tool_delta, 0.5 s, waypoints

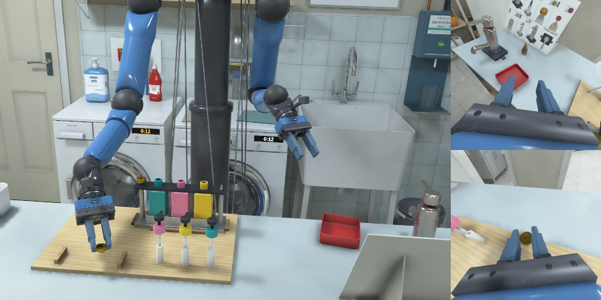R -288 625 982, 32 55 -77, -92 0 -39, 25. L 254 475 1264, 38 57 -73, -89 0 -46, 45. Base. Camera 698, 1 35 94, 100 -3 0

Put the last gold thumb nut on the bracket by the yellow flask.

R572403424514499491475 L507500496500500500500 B500500500
